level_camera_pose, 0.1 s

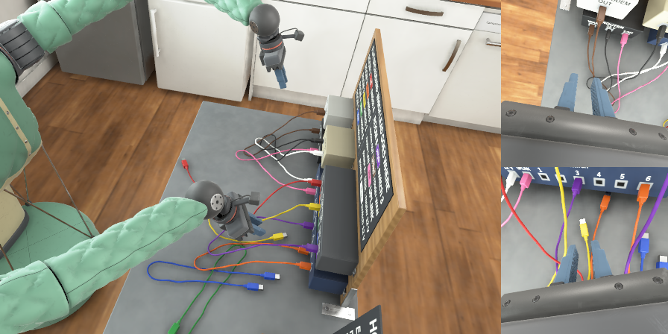R 88 827 573, 65 73 19, 27 1 -96, 22. L 161 689 1042, 39 92 -7, -17 0 -99, 22. Camera 902, 6 72 69, 100 -8 0
R522707393565573519527501404022 L540672510539592493483500401022

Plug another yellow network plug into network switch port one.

R529714395566573519527501404022
